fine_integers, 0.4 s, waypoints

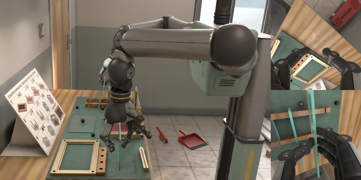R 532 -455 157, 36 0 -93, 93 1 36, 0, tips 0 -9 144, 23 6 147, 0 7 146, -23 6 147. L 458 384 218, 0 -1 -100, 82 57 0, 26, tips 0 23 145, 23 -102 129, 0 -21 146, -23 -99 132. Base. Camera 476 1161 656, -7 -95 -32, -100 6 5
53206,-45530,15725,20148,20294,3703,0,0,-946,14404,2303,643,14658,0,658,14582,-2303,588,14676,45779,38443,21844,14564,27783,-67,2572,0,2278,14466,2303,-10234,12913,0,-2064,14631,-2303,-9927,13212,0,0,0

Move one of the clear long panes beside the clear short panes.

53247,-45632,15825,20945,21066,2469,0,0,1034,13325,2303,-668,14047,0,-330,14119,-2303,-810,13980,45690,38420,21895,14559,27774,-77,2573,0,2244,14458,2303,-10198,12933,0,-2156,14630,-2303,-10322,12836,2,9,2
